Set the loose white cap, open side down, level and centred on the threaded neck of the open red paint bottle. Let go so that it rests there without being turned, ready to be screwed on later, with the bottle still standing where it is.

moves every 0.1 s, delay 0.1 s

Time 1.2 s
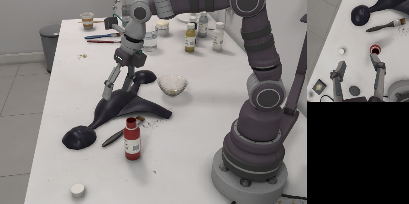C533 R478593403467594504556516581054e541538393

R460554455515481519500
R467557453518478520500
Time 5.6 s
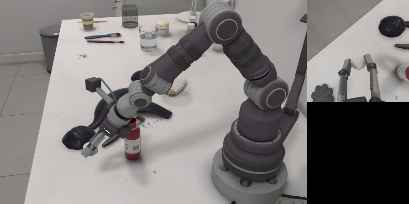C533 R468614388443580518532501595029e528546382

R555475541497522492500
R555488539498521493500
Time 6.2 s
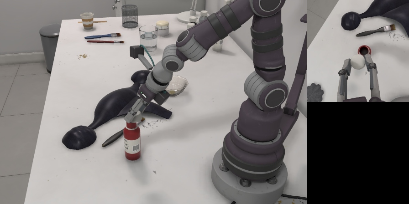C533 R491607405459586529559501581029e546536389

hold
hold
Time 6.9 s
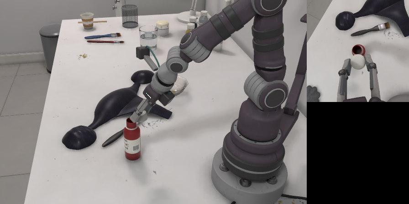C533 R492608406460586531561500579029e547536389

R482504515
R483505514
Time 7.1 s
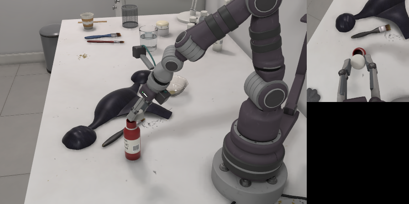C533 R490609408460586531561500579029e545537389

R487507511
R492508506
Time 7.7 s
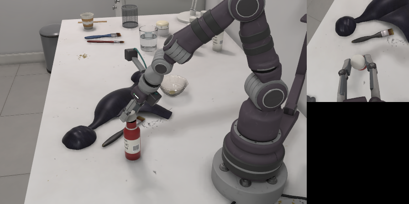C533 R486612411460586531561500579029e539539389

R504502497503500505500
R502503499506500508500
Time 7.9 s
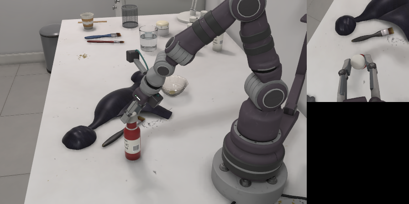C533 R487612411459586532561500579029e539538389

R501504500508500510500
R500505500509500511500
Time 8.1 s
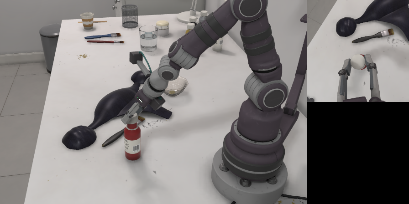C533 R487613411455583534561500579029e539538389

R500506500509500511500
R500506499
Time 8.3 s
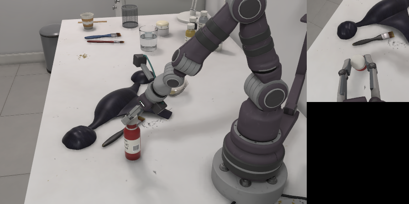C533 R487614411450578539561500579029e539539388

R500506500504500505500
hold
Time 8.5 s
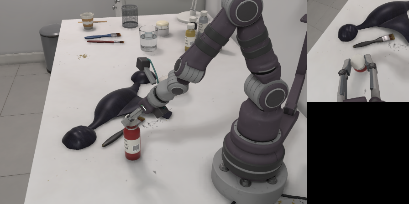C533 R487615411447574541561500579029e537540386

hold
hold
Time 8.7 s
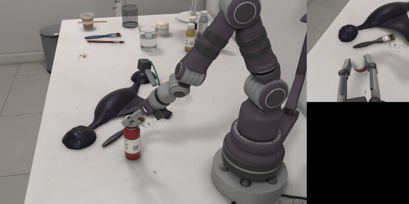C533 R487615411446573542561500579029e536540386

hold
hold
R500502500500500500525
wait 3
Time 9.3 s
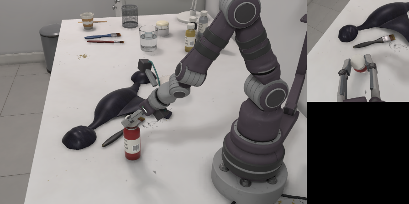C533 R487615411446573542561500579029e536540386

hold
hold
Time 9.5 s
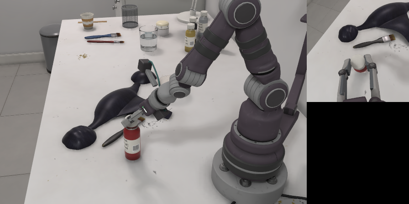C533 R487615410446573542561500579031e536540386

hold
hold
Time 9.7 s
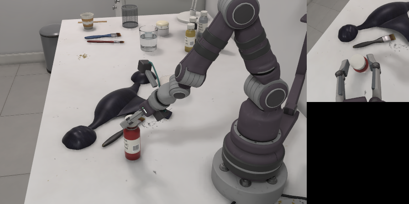C533 R487616411446573542561500579044e535540385

hold
hold
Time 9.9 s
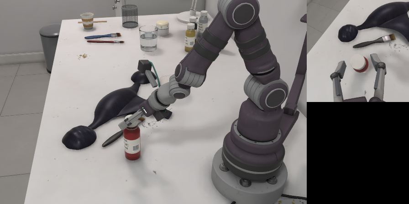C533 R487616411446573542561500579054e535540385

R501496500
R502490499
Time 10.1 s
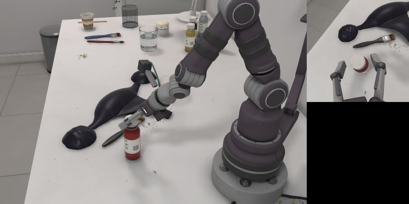C533 R487616411446573542561500579054e535540385

R505481496
R508473493
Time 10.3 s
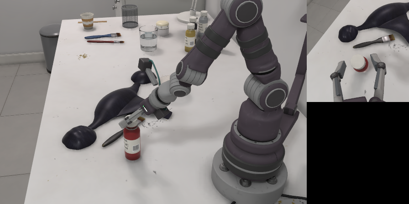C533 R488614410446573542561500579054e536540386

R511467491
R514466490
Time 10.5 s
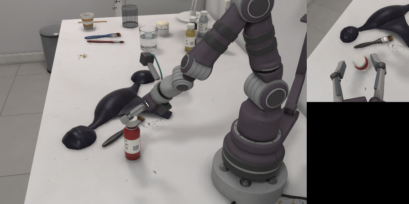C533 R489609409446573542561500579054e541538387

R514469490
R512475491
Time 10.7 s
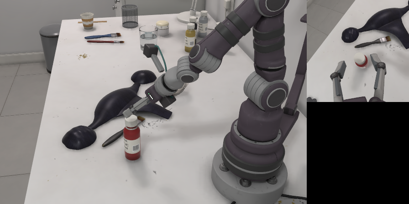C533 R491604407446573542561500579054e548536388

R509483493
hold
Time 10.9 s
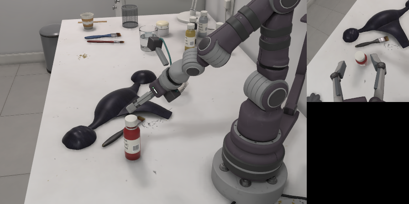C533 R493600406446573542561500579054e553535390

R502496498
hold
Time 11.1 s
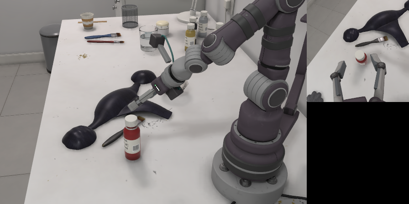C533 R494598405446573542561500579054e555535390

hold
hold
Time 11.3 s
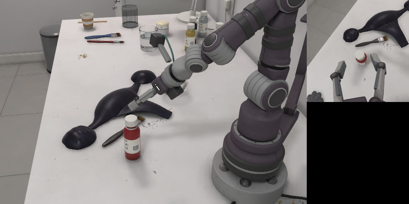C533 R494598405446573542561500579054e556535391

hold
hold
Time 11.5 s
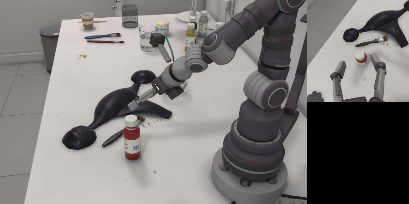C533 R494598405446573542561500579054e556535391

hold
hold
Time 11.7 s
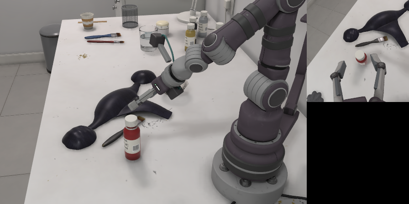C533 R494598405446573542561500579054e556535391

hold
hold
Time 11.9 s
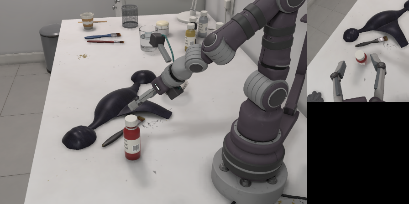C533 R494598405446573542561500579054e556535391

done
